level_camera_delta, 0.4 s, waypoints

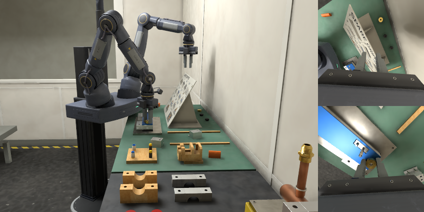R -59 382 1252, 0 100 0, 75 0 -67, 26. L 185 127 1611, 0 100 0, 88 0 -48, 25. Base. Camera 449, 0 24 97, 100 0 0

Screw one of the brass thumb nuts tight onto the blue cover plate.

R499501500500603500474 L500500500500500500500 B500500500
